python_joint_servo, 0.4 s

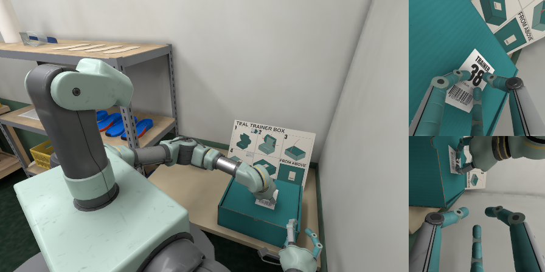R joints -13 8 15 134 65 -50 9, 460 -229 214, 94 34 -6, 20 -42 88, 36, tips 0 -26 146, 23 13 146, -23 13 146. L joints 72 3 -90 83 64 -100 -62, 613 -56 137, 62 3 -78, 78 4 63, 28, tips 0 20 147, 21 -10 147, -20 -10 147. Torso joints 496. Base. Camera -43 -304 800, 63 59 -51, 68 -74 -1
right.servo_j([-0.225, 0.147, 0.257, 2.340, 1.131, -0.875, 0.162])
right.gripper.move(0.036)
right.move_thumb(0.000, -0.026, 0.146)
right.move_index(0.023, 0.013, 0.146)
right.move_middle(-0.023, 0.013, 0.146)
left.servo_j([1.259, 0.053, -1.575, 1.449, 1.125, -1.750, -1.088])
left.gripper.move(0.028)
left.move_thumb(0.000, 0.020, 0.147)
left.move_index(0.021, -0.010, 0.147)
left.move_middle(-0.020, -0.010, 0.147)
torso.move(0.496)
base.move(0.000, 0.000, 0.000)

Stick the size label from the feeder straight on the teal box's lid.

right.servo_j([-0.224, 0.148, 0.257, 2.340, 1.131, -0.876, 0.163])
right.move_index(0.023, 0.013, 0.147)
right.move_middle(-0.023, 0.014, 0.146)
left.servo_j([1.239, 0.039, -1.595, 1.565, 1.176, -1.883, -0.936])
left.gripper.move(0.034)
left.move_index(0.020, -0.019, 0.148)
left.move_middle(-0.021, -0.019, 0.149)
